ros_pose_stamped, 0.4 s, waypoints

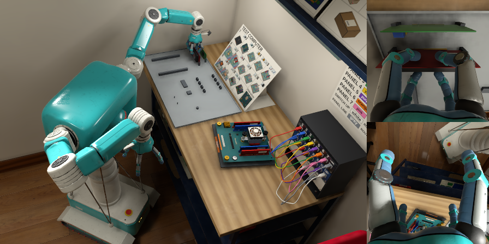R 366 -176 242, 0 -1 -100, -24 97 -1, 126, tips 0 -73 123, 72 0 123, 0 72 123, -72 0 123. L 190 787 68, 1 1 -100, 100 -1 1, 37, tips 0 25 123, 25 0 123, 0 -25 123, -25 0 123. Base. Camera 781 -870 1326, -24 63 -73, 91 41 5
right_pose: {position: {x: 0.3665, y: -0.1763, z: 0.2416}, orientation: {x: -0.119, y: 0.993, z: -0.003, w: 0.000}}
right_gripper: {position: 0.1261}
right_thumb: {thumb_x: 0.0000, thumb_y: -0.0726, thumb_z: 0.1232}
right_index: {index_x: 0.0724, index_y: 0.0000, index_z: 0.1233}
right_middle: {middle_x: 0.0000, middle_y: 0.0724, middle_z: 0.1233}
right_ring: {ring_x: -0.0724, ring_y: 0.0000, ring_z: 0.1233}
left_pose: {position: {x: 0.1901, y: 0.7872, z: 0.0682}, orientation: {x: -0.712, y: -0.703, z: -0.004, w: 0.000}}
left_gripper: {position: 0.0368}
left_thumb: {thumb_x: 0.0000, thumb_y: 0.0252, thumb_z: 0.1230}
left_index: {index_x: 0.0252, index_y: 0.0000, index_z: 0.1229}
left_middle: {middle_x: 0.0000, middle_y: -0.0250, middle_z: 0.1228}
left_ring: {ring_x: -0.0250, ring_y: 0.0000, ring_z: 0.1228}
base: {forward: 0.0000, left: 0.0000, turn_left: 0.000}

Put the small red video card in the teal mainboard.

right_pose: {position: {x: 0.3666, y: -0.1763, z: 0.2416}, orientation: {x: -0.119, y: 0.993, z: -0.003, w: 0.000}}
right_ring: {ring_x: -0.0723, ring_y: 0.0000, ring_z: 0.1233}
left_pose: {position: {x: 0.1901, y: 0.7873, z: 0.0686}, orientation: {x: -0.712, y: -0.703, z: -0.004, w: 0.000}}
left_gripper: {position: 0.0077}
left_thumb: {thumb_x: 0.0000, thumb_y: 0.0134, thumb_z: 0.1220}
left_index: {index_x: 0.0120, index_y: 0.0000, index_z: 0.1218}
left_middle: {middle_x: 0.0000, middle_y: -0.0121, middle_z: 0.1214}
left_ring: {ring_x: -0.0121, ring_y: 0.0000, ring_z: 0.1214}
